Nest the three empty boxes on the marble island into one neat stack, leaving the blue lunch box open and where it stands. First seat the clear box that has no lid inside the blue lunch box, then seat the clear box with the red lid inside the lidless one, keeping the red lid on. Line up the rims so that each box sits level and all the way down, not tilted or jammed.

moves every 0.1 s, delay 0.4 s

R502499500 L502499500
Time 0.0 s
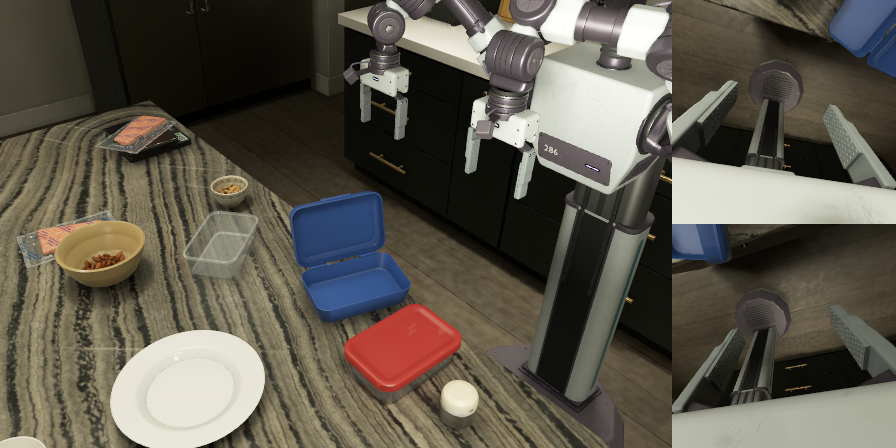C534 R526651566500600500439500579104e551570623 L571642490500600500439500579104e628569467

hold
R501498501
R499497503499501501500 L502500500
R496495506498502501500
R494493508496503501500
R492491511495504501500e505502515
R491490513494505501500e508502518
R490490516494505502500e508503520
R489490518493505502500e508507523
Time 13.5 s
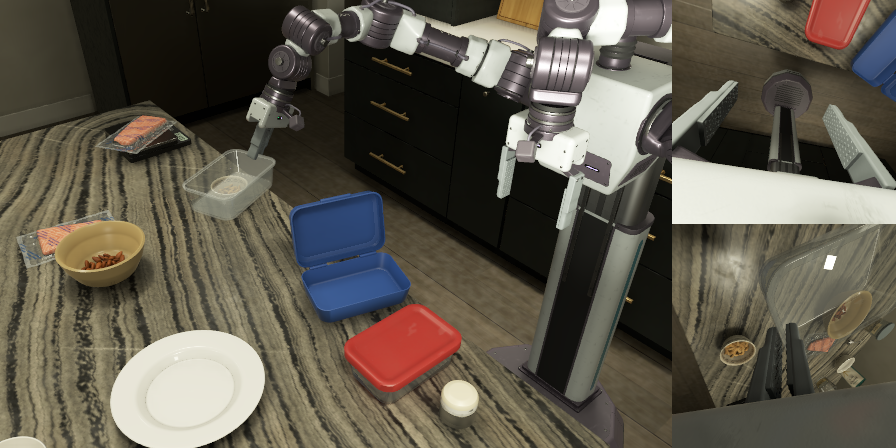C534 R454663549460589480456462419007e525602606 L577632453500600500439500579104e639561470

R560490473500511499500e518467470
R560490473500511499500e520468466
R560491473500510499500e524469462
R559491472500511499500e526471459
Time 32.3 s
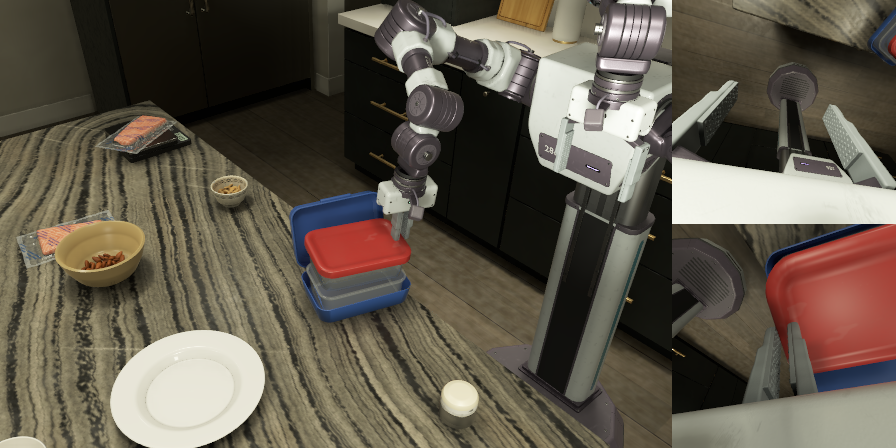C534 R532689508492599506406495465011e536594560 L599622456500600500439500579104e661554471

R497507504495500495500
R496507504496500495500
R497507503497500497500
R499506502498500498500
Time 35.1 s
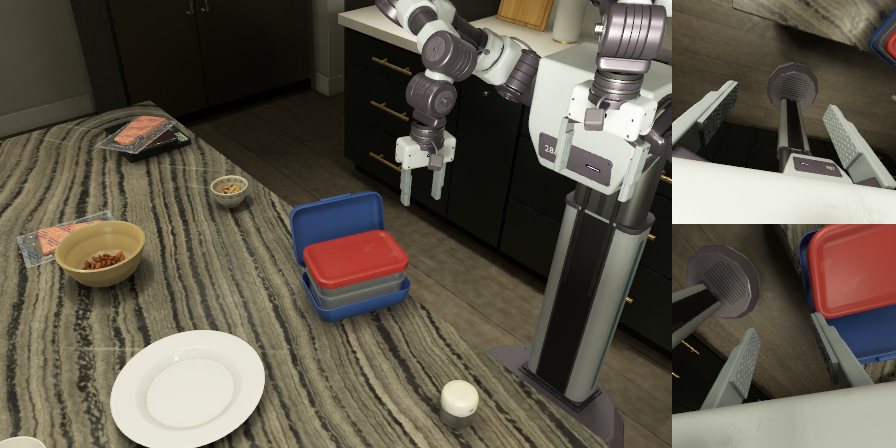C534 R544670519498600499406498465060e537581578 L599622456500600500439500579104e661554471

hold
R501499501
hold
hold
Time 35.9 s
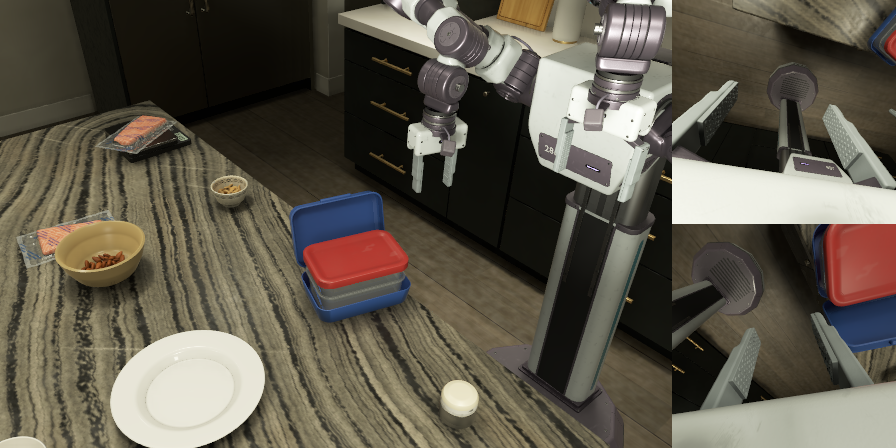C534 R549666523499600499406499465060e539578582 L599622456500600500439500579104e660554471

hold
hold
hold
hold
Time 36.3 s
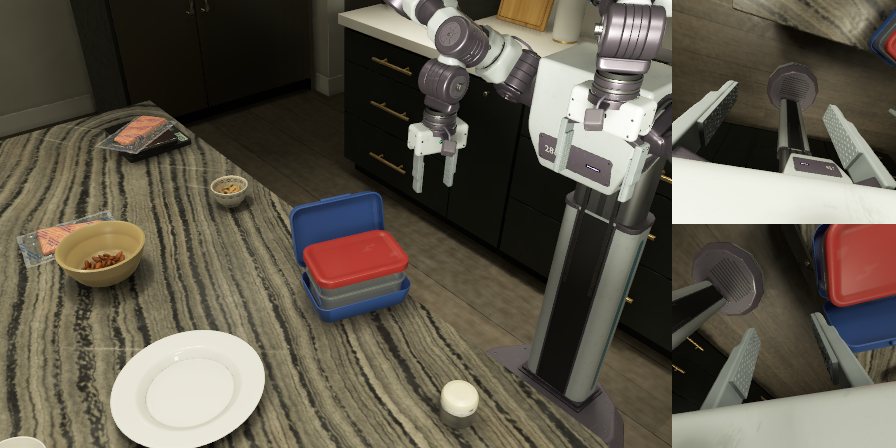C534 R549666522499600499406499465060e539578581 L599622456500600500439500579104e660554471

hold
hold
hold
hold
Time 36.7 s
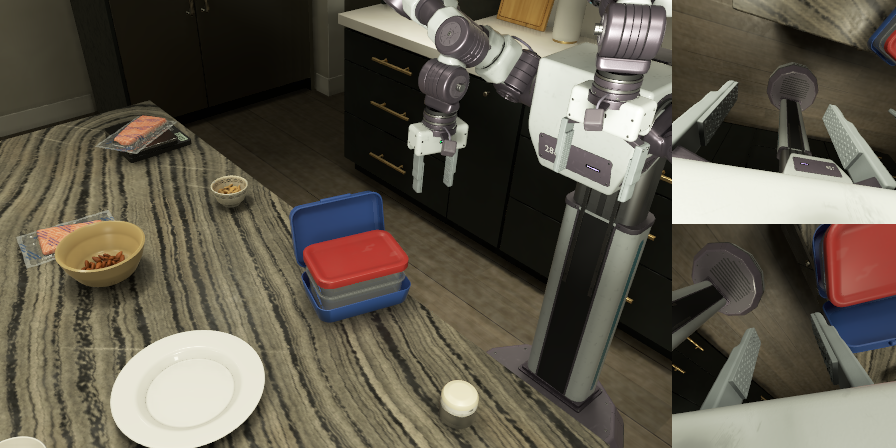C534 R549665522499600499406499465060e539578581 L599622456500600500439500579104e660554471

hold
hold
hold
hold
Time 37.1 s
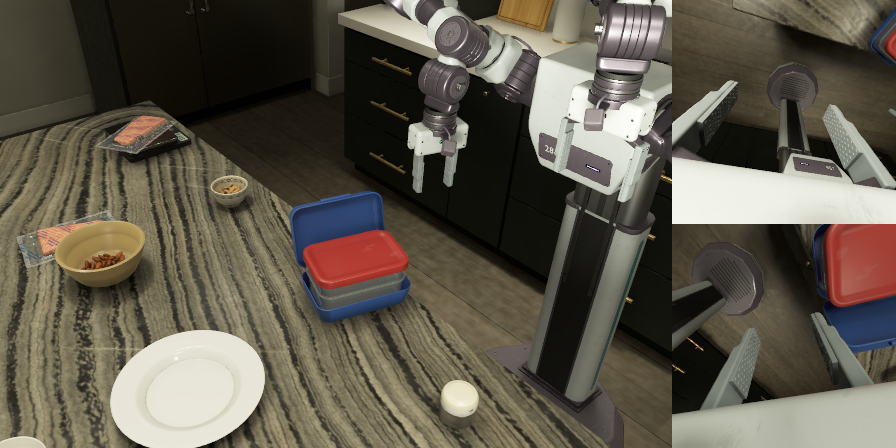C534 R549665522499600499406499465060e539578581 L599622456500600500439500579104e660554471

done
